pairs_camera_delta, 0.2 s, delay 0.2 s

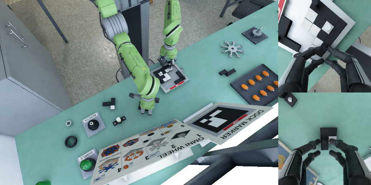R 47 81 803, 5 43 90, 20 -89 41, 21, tips 18 -18 147, 18 20 147, -18 20 147, -18 -20 147. L 170 -178 918, 5 45 89, -89 -38 24, 13, tips 18 14 147, 18 -14 147, -18 -8 144, -18 8 144. Base. Camera 1589, -5 -43 -90

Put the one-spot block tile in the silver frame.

R: position x=+1 y=+2 z=+3 rotation rx=-0.1 ry=+0.1 rz=+0.0 grip=-21 thumb thumb_x=+0 thumb_y=+9 thumb_z=-2 index index_x=+0 index_y=-12 index_z=-3 middle middle_x=+0 middle_y=-11 middle_z=-2 ring ring_x=+0 ring_y=+11 ring_z=-2 | L: position x=+15 y=-9 z=-25 rotation rx=+0.4 ry=+3.3 rz=+7.0 grip=+39 thumb thumb_x=+0 thumb_y=+22 thumb_z=+0 index index_x=+0 index_y=-22 index_z=+0 middle middle_x=+0 middle_y=-27 middle_z=+3 ring ring_x=+0 ring_y=+27 ring_z=+3 | base forward=+0 left=+0 turn_left=+0.0
